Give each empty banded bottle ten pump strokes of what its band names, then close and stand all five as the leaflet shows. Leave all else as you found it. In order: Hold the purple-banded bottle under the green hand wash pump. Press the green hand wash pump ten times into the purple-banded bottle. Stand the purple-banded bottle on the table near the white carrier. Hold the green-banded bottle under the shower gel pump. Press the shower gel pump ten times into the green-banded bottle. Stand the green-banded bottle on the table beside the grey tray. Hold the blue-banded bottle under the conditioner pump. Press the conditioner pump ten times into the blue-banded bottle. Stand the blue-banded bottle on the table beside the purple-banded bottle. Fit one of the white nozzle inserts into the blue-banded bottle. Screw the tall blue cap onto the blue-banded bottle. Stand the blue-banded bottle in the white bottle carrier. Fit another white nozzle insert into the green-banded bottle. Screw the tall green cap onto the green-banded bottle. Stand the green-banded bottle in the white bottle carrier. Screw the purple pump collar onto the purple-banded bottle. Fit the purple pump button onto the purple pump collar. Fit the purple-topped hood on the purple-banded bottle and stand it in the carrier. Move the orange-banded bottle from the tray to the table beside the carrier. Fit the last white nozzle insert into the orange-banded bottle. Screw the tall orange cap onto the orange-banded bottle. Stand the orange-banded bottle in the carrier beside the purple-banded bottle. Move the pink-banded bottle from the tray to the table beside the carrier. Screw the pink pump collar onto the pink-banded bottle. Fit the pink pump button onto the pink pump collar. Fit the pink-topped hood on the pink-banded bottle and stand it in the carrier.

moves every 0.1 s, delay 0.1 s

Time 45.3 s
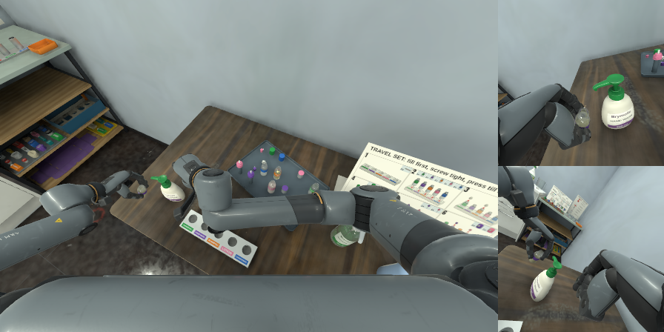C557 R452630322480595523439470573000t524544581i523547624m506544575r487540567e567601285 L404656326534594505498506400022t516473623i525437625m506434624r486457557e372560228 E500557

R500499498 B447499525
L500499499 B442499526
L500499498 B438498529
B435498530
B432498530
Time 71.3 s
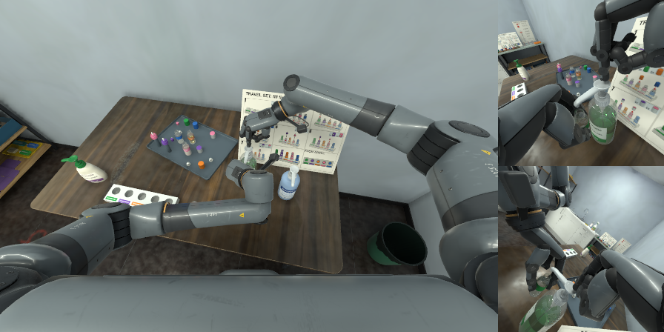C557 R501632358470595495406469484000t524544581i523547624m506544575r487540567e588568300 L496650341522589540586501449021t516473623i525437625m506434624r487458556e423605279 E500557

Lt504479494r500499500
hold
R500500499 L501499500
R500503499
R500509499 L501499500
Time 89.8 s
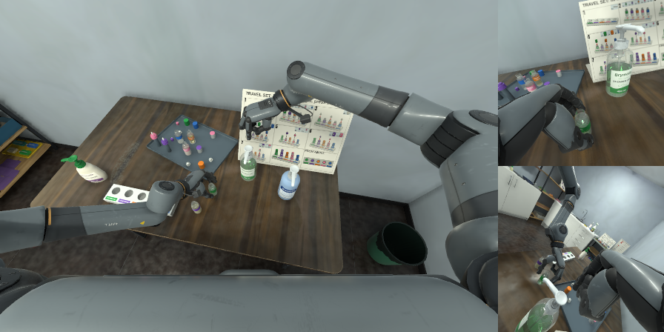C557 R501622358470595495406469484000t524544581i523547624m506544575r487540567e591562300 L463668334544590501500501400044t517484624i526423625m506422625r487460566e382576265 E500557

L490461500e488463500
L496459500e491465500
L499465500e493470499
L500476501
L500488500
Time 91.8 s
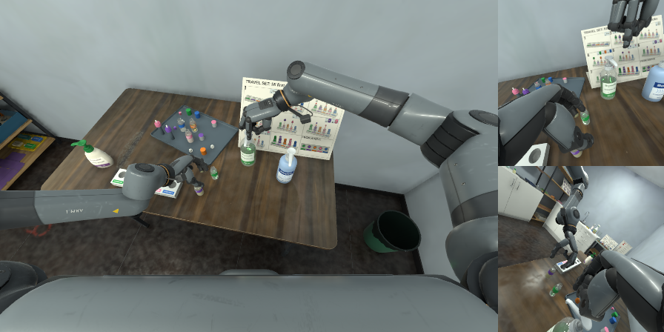C557 R501622357470595495406469484000t524544581i523547624m506544575r487540567e591562299 L459645333544590501499501400044t517483624i526423625m506422625r487460566e376556263 E500557

B440500500
B436500500
B433500500
B432500500
B430500500
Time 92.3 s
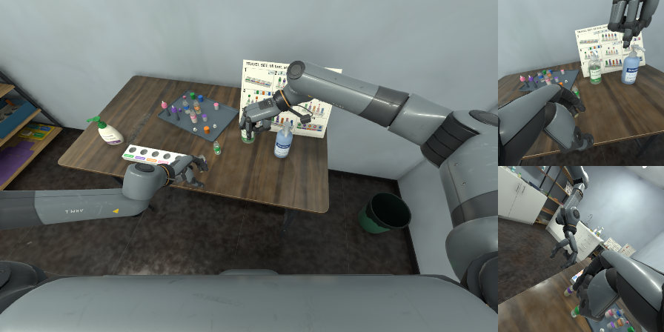C557 R501622358470595495406469484000t524544581i523547624m506544575r487540567e591562300 L459645333544590501499501400044t517483624i526423625m506422625r487460566e376556264 E500557

B429500500
B431500500
B430500500
B433500500
B436500500
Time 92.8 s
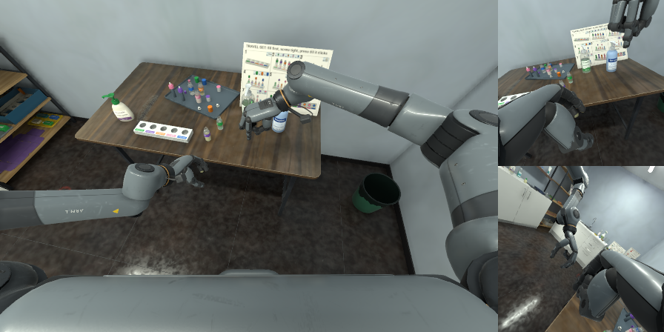C557 R501621358470595495406469484000t524544581i523547624m506544575r487540567e591562300 L459645333544590501500501400044t517483624i526423625m506422625r487460566e376556264 E500557

B438500500
B442500500
B447500500
B453500500
B458500500
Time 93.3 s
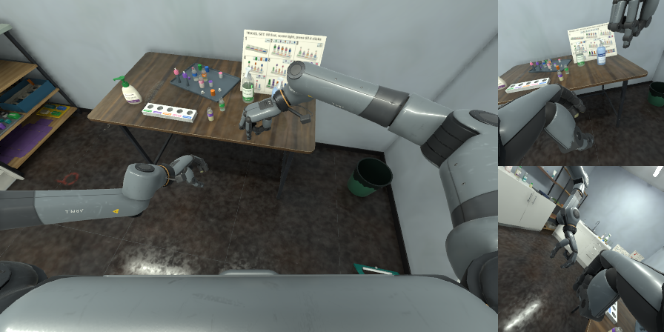C557 R501621358470595495406469484000t524544581i523547624m506544575r487540567e591562301 L459645334544590501500502400044t517483624i526423625m506422625r487460566e376556265 E500557

B465500500
B471500500
B478500500
B485500500
B493500500
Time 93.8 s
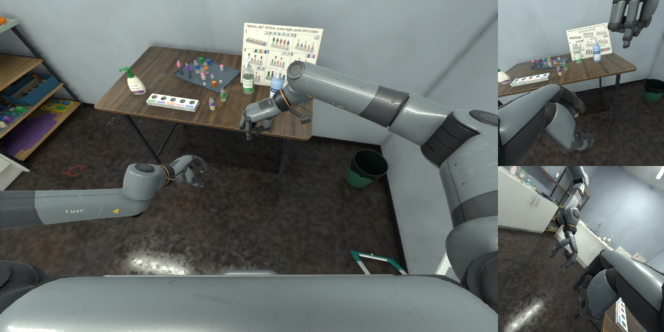C557 R501621358470595495406469484000t524544581i523547624m506544575r487540567e591562301 L459645334544590501500502400044t517483624i526423625m506422625r487460566e376556264 E500557

B500500504
B506500514
B512500529
R498501501 B518501544
L497501500 B523501556
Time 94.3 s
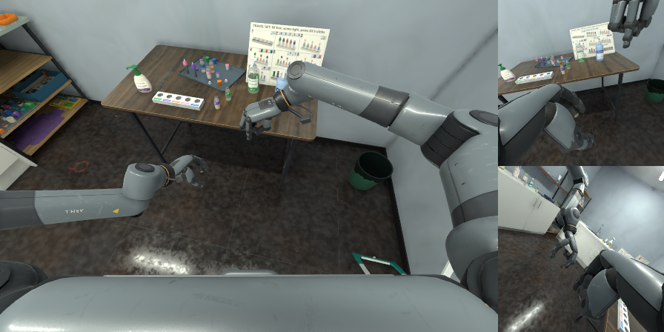C557 R500621358469595495406469484000t524544581i523547624m506544575r487540567e590562300 L459645334544590501500502400044t517483624i526423625m506422625r487460566e375556264 E500557

B526502564
R498500501 B528502569
R499500500500499500500 B530502571
B529502568
B527502565
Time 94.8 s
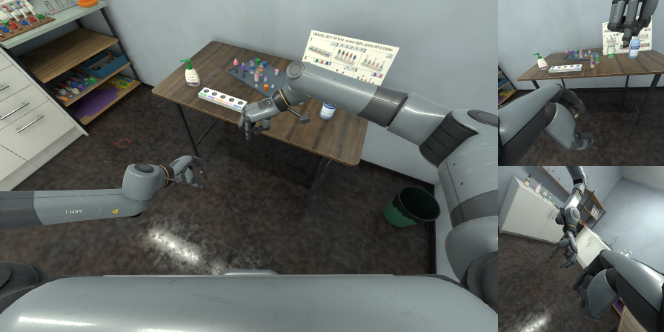C557 R500622358470595495406469484000t524544581i523547624m506544575r487540567e590563300 L458645333544590501500501400044t517483624i526423625m506422625r487460566e376556263 E500557

B524501559
B520501548
B516501536
R502498498 B510500524
R502499499 L502499500 B504500509
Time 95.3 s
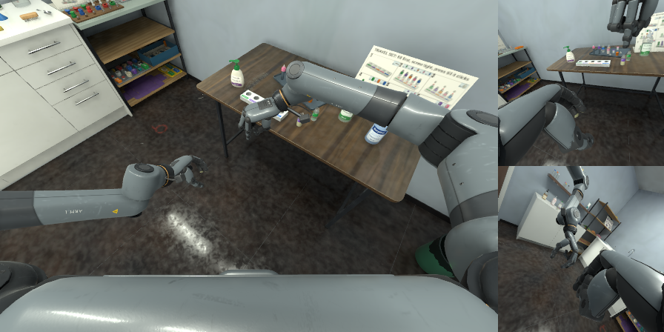C557 R500622358470595495406469483000t524544581i523547624m506544575r487540567e590563300 L459645333545590501499501400044t517483624i526423625m506422625r487460566e376556263 E500557

R503499498500501500500 B503500501
R502499498 B507500499
B512500499
B518500500
B523500500
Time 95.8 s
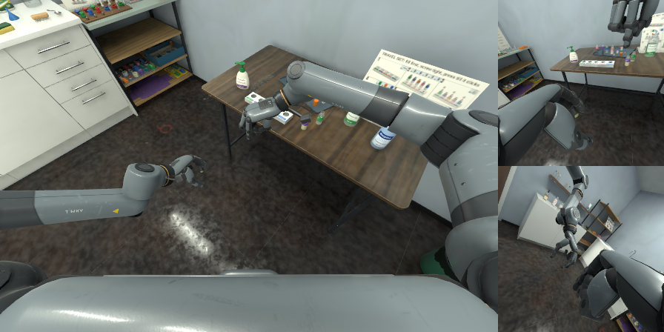C556 R501621358470595495406469484000t524544581i523547624m506544575r487540567e590563301 L459645334544590501500502400044t517483624i526423625m506422625r487460566e375556265 E500557

B528500500
B533500500
B537500500
B541500500
B546500500
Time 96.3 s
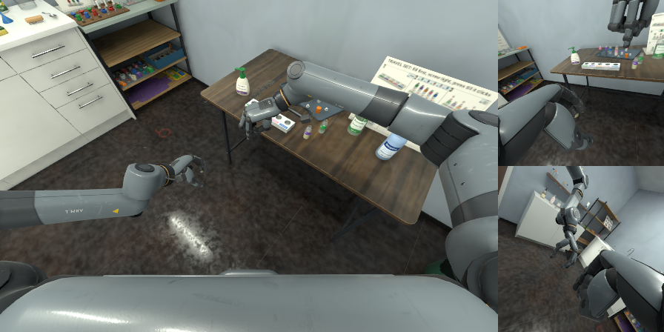C557 R501621358470595495406469484000t524544581i523547624m506544575r487540567e590563300 L459645334544590501500502400044t517483624i526423625m506422625r487460566e376556264 E500557

B550500500
B553500500
B557500500
B560500500
B562500500
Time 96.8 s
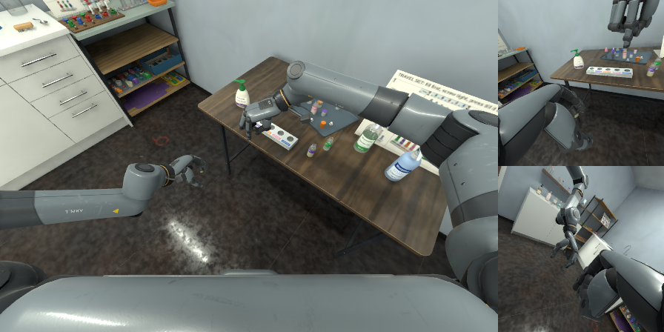C557 R501621358470595495406469484000t524544581i523547624m506544575r487540567e590563300 L459645334544590501500502400044t517483624i526423625m506422625r487460566e376556264 E500557

B564500500
B567500500
B567500500
B568500500
B569500500
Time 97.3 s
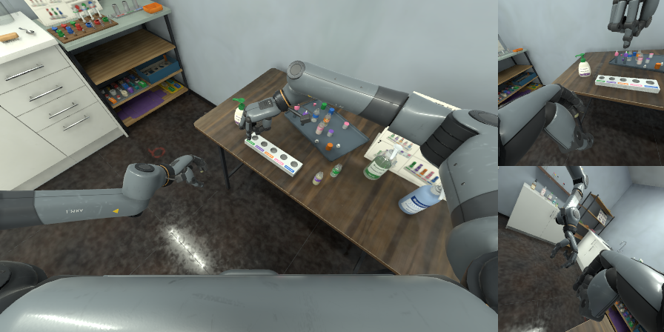C557 R501622358470595495406469484000t524544581i523547624m506544575r487540567e591562300 L459645333544590501500501400044t517483624i526423625m506422625r487460566e376556264 E500557

B571500500
B571500500
B570500500
B568500500
B567500500
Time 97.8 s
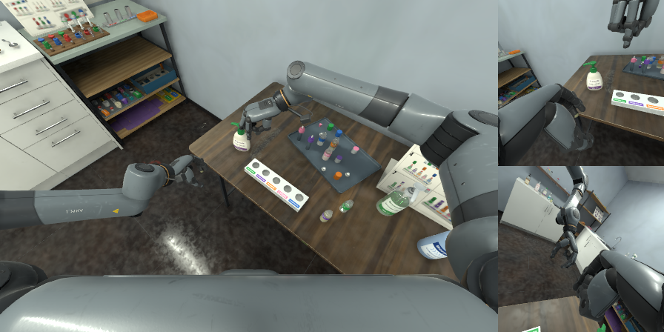C557 R501622357470595495406469484000t524544581i523547624m506544575r487540567e590562300 L459645333544590501500501400044t517483624i526423625m506422625r487460566e376556263 E500557

B566500500
B564500500
B562500500
B559500500
B556500500
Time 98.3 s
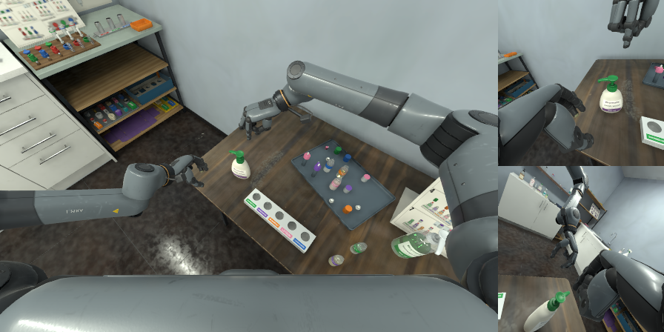C557 R501622357470595495406469484000t524544581i523547624m506544575r487540567e590562300 L459645333544590501499501400044t517483624i526423625m506422625r487460566e376556264 E500557

B552500500
B548500500
B545500500
B541500500
B537500500
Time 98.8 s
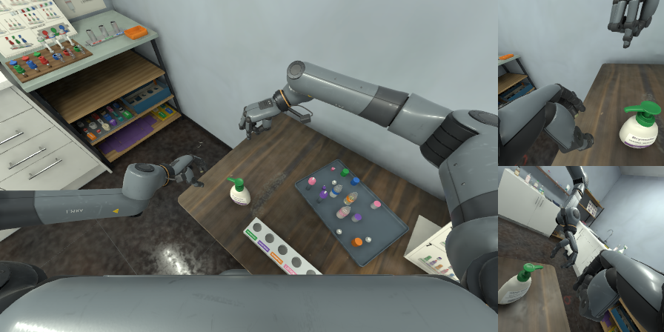C557 R501622357470595495406469484000t524544581i523547624m506544575r487540567e590562300 L459645333544590501499501400044t517483624i526423625m506422625r487460566e376556264 E500557

B532500500
B527500500
B522500500
B517500500
B512500500
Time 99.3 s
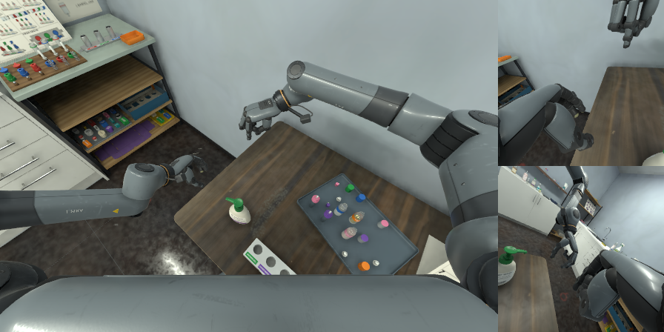C557 R501622357470595495406469484000t524544581i523547624m506544575r487540567e590562299 L459645333544590501499501400044t517483624i526423625m506422625r487460566e376556263 E500557

B507500501
hold
hold
hold
hold
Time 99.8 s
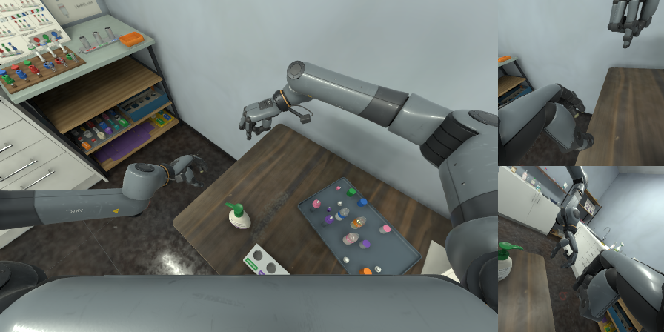C557 R501622358470595495406469484000t524544581i523547624m506544575r487540567e590563300 L459645333544590501499501400044t517483624i526423625m506422625r487460566e376556264 E500557

hold
hold
Rt500500503i500504502m500500501
Rt499497520i501517504m500501513
Rt496478538i503537504m500516534
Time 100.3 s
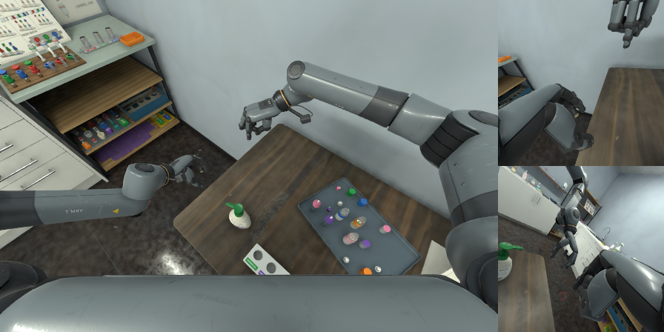C557 R501622358470595495406469484000t524544581i524549624m506544576r487540567e590562300 L459645333544590501500501400044t517483624i526423625m506422625r487460566e376556264 E500557

Rt494455538i504546501m500545545
Rt495452521i504540496m500553532
Rt497465504m500541513
Rt499483497i501513496m500523501
Rt500492498m500511500
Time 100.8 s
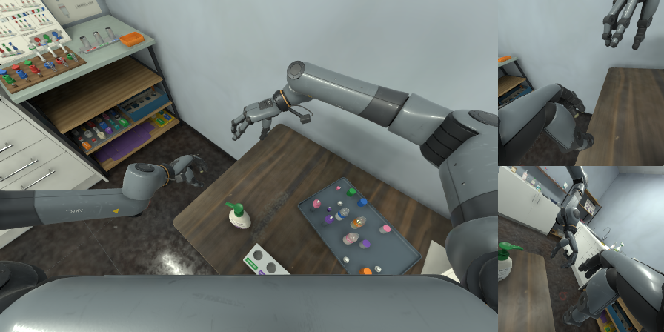C557 R501622358470595495406469484086t517495624i528598626m506596625r487540567e590562300 L459645333544590501500501400044t517483624i526423625m506422625r487460566e376556264 E500557

hold
Rt500501501i500502500m500499500
R504501498499500500500t500513502i500496500m500493500
R510504495498501499500t500515502i499489500m500489500
R522509489496502498500t500512501i499488500m500488500
